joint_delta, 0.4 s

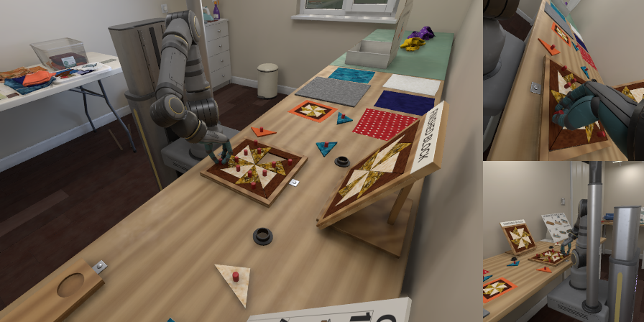R joints 37 -13 -22 133 31 78 -125, 241 -132 29, 3 2 -100, 56 82 3, 5, tips 13 29 104, 18 47 105, 3 47 105. Torso joints 357. Base. Camera 643 -561 462, -48 64 -60, 82 57 -5

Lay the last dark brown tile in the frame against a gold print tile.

R500496501499497503505503t500498500i500502500m500502500 B500500500
